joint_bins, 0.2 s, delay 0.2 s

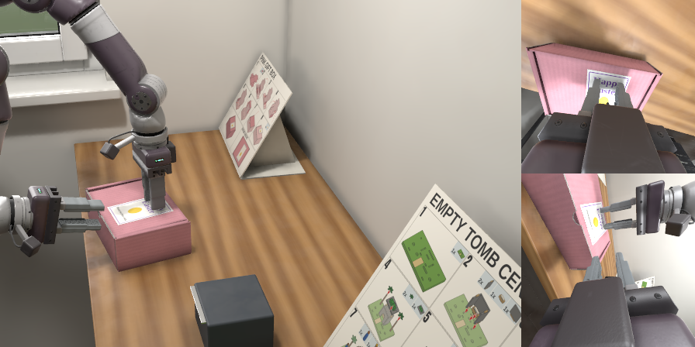R joints -26 44 72 83 6 -95 -88, 432 -35 966, 91 33 -24, 23 8 97, 29. L joints -15 62 11 71 0 36 36, 539 62 942, 1 0 -100, 35 -94 1, 30. Torso joints 851. Base. Camera 603 -1244 1673, 10 88 -46, 99 -11 1

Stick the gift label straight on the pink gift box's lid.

158 110 118 145 100 155 122 110 128 131 128 126 128 126 128 80 128 128 128 128
